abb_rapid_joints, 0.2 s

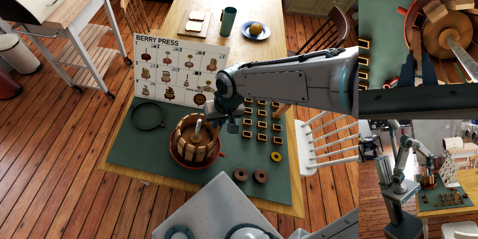R joints -22 17 47 125 -18 45 20, 238 341 230, 1 0 -100, -87 50 -1, 10. Torso joints 520. Base. Head 52 61. Camera -36 202 764, 30 38 -87, 79 -61 0
MoveAbsJ [-21.7,17.0,46.6,124.8,-18.2,44.8,20.3], vmax, fine, tool0;
g_MoveTo 9.6;
Set_torso [520.1];
Set_base [0.0,0.0,0.0];
Set_head [52.2,60.9];

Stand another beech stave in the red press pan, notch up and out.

MoveAbsJ [-21.8,17.1,46.5,124.8,-18.4,44.7,20.3], vmax, fine, tool0;
g_MoveTo 0.0;
Set_base [0.1,0.0,0.0];
